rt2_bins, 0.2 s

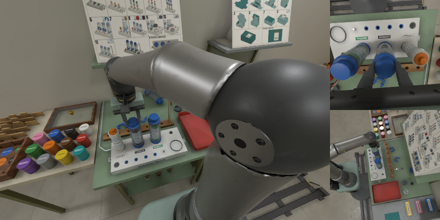R 385 160 209, 0 0 -100, -3 100 0, 41. Base. Camera 12 127 604, 70 -20 -69, -28 -96 0

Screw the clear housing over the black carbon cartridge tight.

0 128 128 128 128 128 89 170 128 128 128
